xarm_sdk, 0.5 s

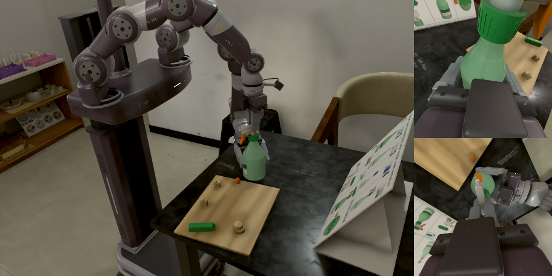R 449 84 951, -1 -1 -100, -84 54 0, 12. L 454 74 815, 63 -68 -37, -73 -68 1, 82. Base. Camera 909 -806 1488, -52 70 -49, 83 55 -10
right.set_servo_cartesian([448.6, 84.0, 950.7, 179.9, -0.7, -123.0])
right.set_gripper_position(106)
left.set_servo_cartesian([453.6, 74.2, 814.6, 178.2, -68.3, -45.5])
left.set_gripper_position(738)
base.move(0.0, 0.0, 0.0)

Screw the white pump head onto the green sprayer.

right.set_servo_cartesian([449.4, 84.5, 948.6, 180.0, -0.7, -131.7])
right.set_gripper_position(396)
left.set_servo_cartesian([453.5, 74.3, 815.1, 178.0, -68.3, -45.3])
left.set_gripper_position(651)
base.move(0.1, -0.2, 0.0)
